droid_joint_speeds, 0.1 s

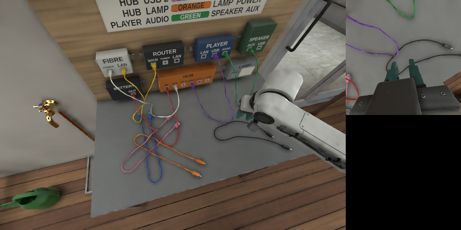R joints 86 56 -103 128 42 -96 70, 739 -177 123, 22 -12 -97, -49 -87 0, 28. Torso joints 494. Base. Head -14 57. Camera 510 178 602, 53 -13 -84, -24 -97 0

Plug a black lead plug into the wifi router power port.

[-0.07, -0.19, 0.03, -0.04, -0.50, -0.32, 0.75, 0.71, 0.000, 0.000, 0.000, 0.00, 0.00, 0.00]
